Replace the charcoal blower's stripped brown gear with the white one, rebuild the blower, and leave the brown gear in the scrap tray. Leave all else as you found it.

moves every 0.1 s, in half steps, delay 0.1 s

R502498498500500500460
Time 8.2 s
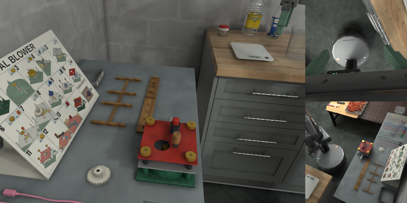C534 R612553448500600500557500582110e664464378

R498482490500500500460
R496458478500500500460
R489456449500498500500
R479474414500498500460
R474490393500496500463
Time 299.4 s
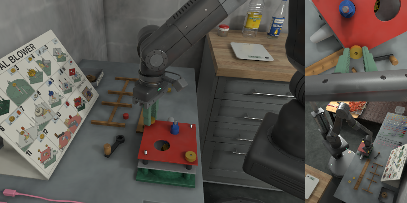C534 R500605383500600500440500420024e558475370

R502498502502612500500
R502498502502612500500
R502498502500612500500
R502498502500614500500
R502498502500614500500
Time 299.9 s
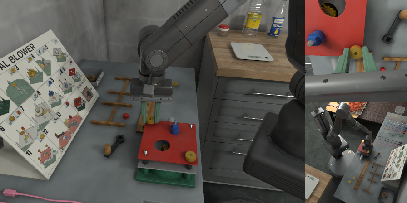C534 R500605383500600500401500511024e558475371

R502498502500612500500
R502498502500612500500
R502498502500614500500
R502498502500614500500
R502498502500612500500
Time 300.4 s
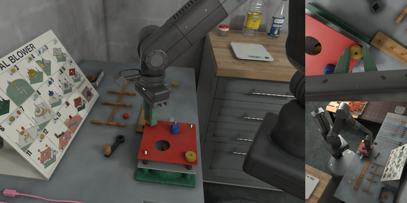C534 R500605383500600500461500592024e558475371

R502498502500612500500
R502498502500612500500
R502498502500612500500
R502498502500614500500
R502498502500614500500
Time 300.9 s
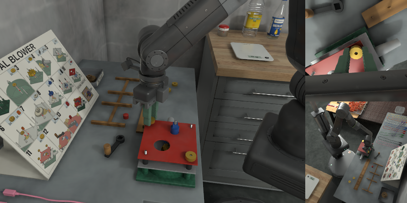C534 R500605383500600500561500579024e558475370

R502498502500612500500
R502498502500612500500
R502498502500614500500
R502498502500614500500
R502498502500612500500
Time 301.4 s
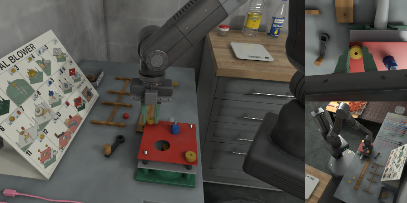C534 R500605383500600500599500485024e558475370

R502498502500612500500
R502498502500612500500
R502498502500606500500
R502498502500566500500
R502498502500524500500
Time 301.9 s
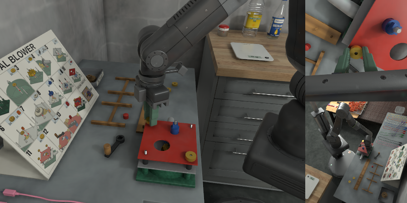C534 R500605383500600500538500407024e558475370

hold
hold
R502498502500500500511
hold
hold
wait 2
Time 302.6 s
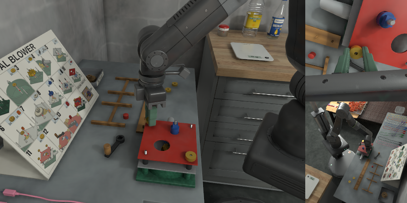C534 R500605383500600500528500404028e558475370

hold
R502500500500492500500
R502500500500452500500
R502498500500410500500
R502498500500392500500
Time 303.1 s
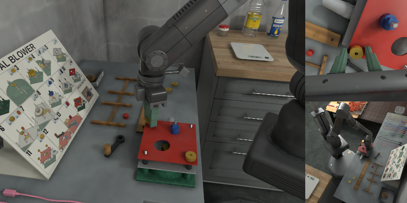C534 R500605383500600500542500409035e558475370

R502498500500388500500
R502498502500388500500
R502498502500388500500
R502500500500386500500
R502500500500386500500
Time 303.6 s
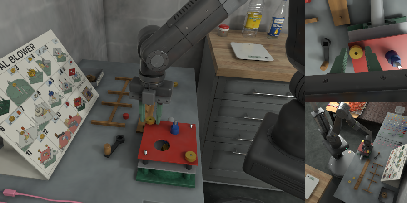C534 R500605383500600500599500490035e558475370

R502498502500388500500
R502498502500388500500
R502498500500388498500
R502500500500388498500
R502500500500388500500
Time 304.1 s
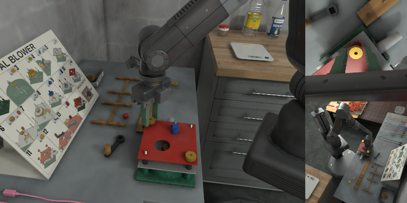C534 R500605383500600500558500582035e558475370

R502498502500386500500
R502498502500386500500
R502498502500388500500
R502498500500388500500
R502498500500388500500
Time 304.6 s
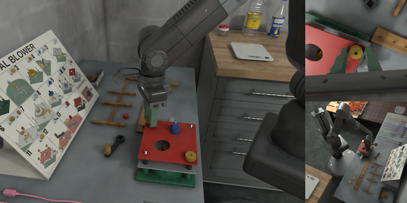C534 R500605383500600500457500590035e558475370

R502500500500388500500
R502500502500388500500
R502498502500386500500
R502498502500386500500
R502498500500388500500
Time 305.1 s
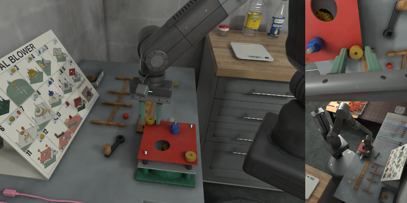C534 R500605383500600500400500507035e558475370

R502498500500388500500
R502498500500388500500
R502500502500394500500
R502500502500434500500
R502498502500476500500
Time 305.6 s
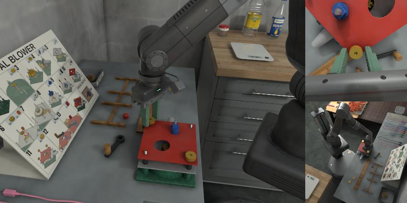C534 R500605383500600500443500418035e558475370

hold
hold
R500500500498502500465
hold
R502498502500500500500
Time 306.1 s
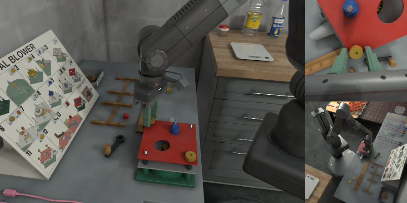C534 R500605383500600500452500412035e558475370

hold
hold
hold
R502498500500508500500
R502498500500548500500
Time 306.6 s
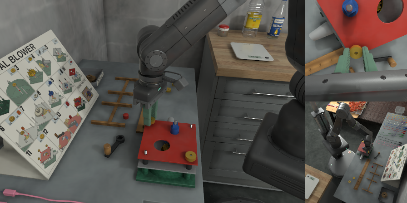C534 R500605383500600500451500413024e558475370

R502498500500590500500
R502498500500608500500
R502498500500612500500
R502498500500612500500
R502498500502612500500
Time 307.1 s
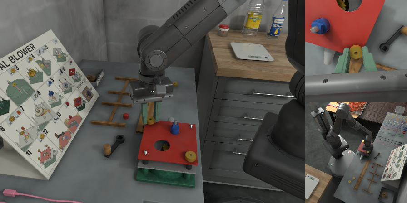C534 R500605383500600500402500480024e558475371

R502498500502612500500
R502498500500614500500
R502498500500614500500
R500498500500612500500
R500498500500612502500
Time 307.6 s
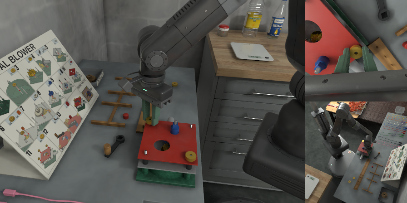C534 R500605383500600500434500576024e558475370

R500498500500614502500
R500498500500614500500
R500498500500612500500
R500498500500612502500
R500498500500612502500
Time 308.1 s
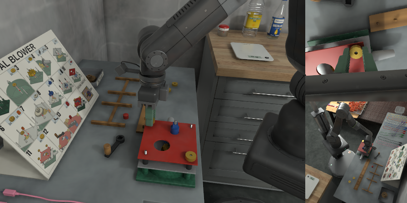C534 R500605383500600500533500594024e558475370

R500498502500612500500
R500498502500614500500
R500498502502614500500
R500498502502612500500
R500498502500612500500
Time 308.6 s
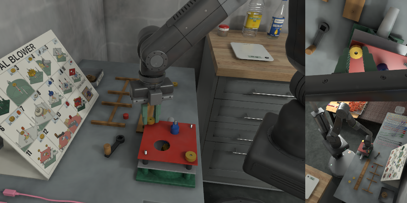C534 R500605382500600500599500517024e558475370

R500498502500612500500
R502498502500612500500
R502498502500614500500
R502498502500614500500
R502498502500606500500
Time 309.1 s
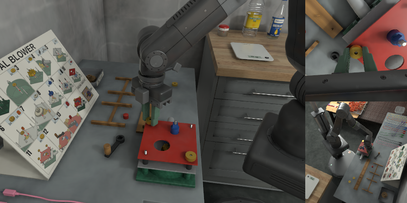C534 R500605382500600500563500422024e558475370

R502498502500566500500
hold
hold
R502498502500500500500
R502498502500500500511
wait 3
